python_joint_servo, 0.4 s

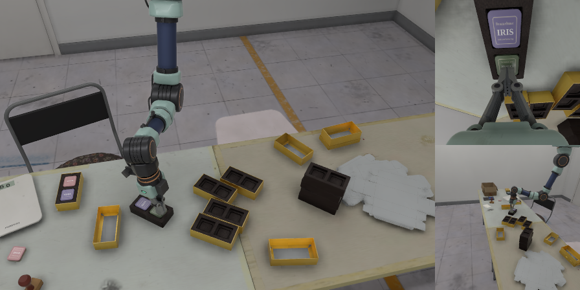R joints 20 11 95 9 -102 -66, 406 -108 46, 11 12 -99, -75 66 -1, 0. Torso joints 228. Base. Camera 1095 -82 946, -71 15 -69, 21 98 0
arm.servo_j([0.342, 0.184, 1.660, 0.151, -1.777, -1.157])
arm.gripper.move(0.000)
torso.move(0.228)
base.move(0.000, 0.000, 0.000)

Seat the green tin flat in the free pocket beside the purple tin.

arm.servo_j([0.343, 0.198, 1.721, 0.106, -1.874, -1.159])
arm.gripper.move(0.040)
